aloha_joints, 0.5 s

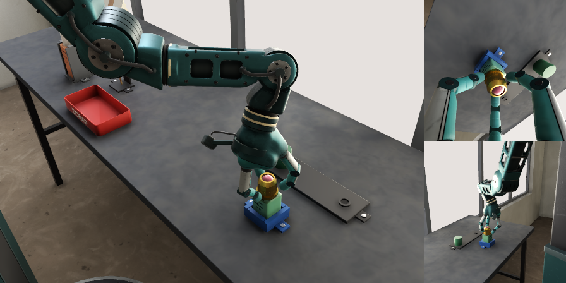R joints 18 25 59 -19 -102 -47, 474 -142 96, 20 11 -97, 86 45 23, 47, tips 0 -32 152, 28 16 153, -27 16 153. Torso joints 822. Base. Camera 206 -698 667, 23 77 -60, 94 -33 -6
[0.319, 0.428, 1.031, -0.336, -1.786, -0.822, 0.32, 0.000, -0.032, 0.152, 0.028, 0.016, 0.153, -0.027, 0.016, 0.153, 0.822, 0.000, 0.000, 0.000]

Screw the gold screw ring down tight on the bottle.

[0.307, 0.371, 1.129, -0.460, -1.401, -1.747, 0.32, 0.000, -0.032, 0.152, 0.028, 0.016, 0.153, -0.028, 0.016, 0.153, 0.822, 0.000, 0.000, 0.000]
